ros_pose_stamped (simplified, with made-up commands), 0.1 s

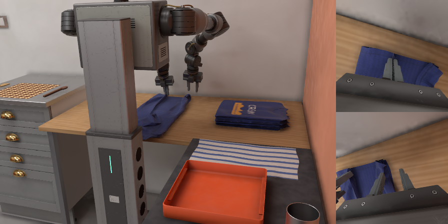R 644 -155 79, 33 9 -94, -3 -99 -11, 40. L 675 26 35, 32 -3 -95, 3 -100 4, 2. Base. Camera -1286 -639 628, 89 30 -33, 31 -95 -4
right_pose: {position: {x: 0.6445, y: -0.1548, z: 0.0787}, orientation: {x: -0.985, y: 0.026, z: -0.165, w: 0.051}}
right_gripper: {position: 0.0400}
left_pose: {position: {x: 0.6750, y: 0.0255, z: 0.0351}, orientation: {x: 0.986, y: 0.020, z: 0.163, w: 0.016}}
left_gripper: {position: 0.0023}
base: {forward: 0.0000, left: 0.0000, turn_left: 0.000}

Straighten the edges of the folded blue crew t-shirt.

right_pose: {position: {x: 0.6444, y: -0.1546, z: 0.0787}, orientation: {x: -0.985, y: 0.026, z: -0.164, w: 0.051}}
left_pose: {position: {x: 0.6748, y: 0.0248, z: 0.0333}, orientation: {x: 0.986, y: 0.020, z: 0.163, w: 0.016}}
left_gripper: {position: 0.0000}
base: {forward: -0.0001, left: 0.0000, turn_left: 0.000}
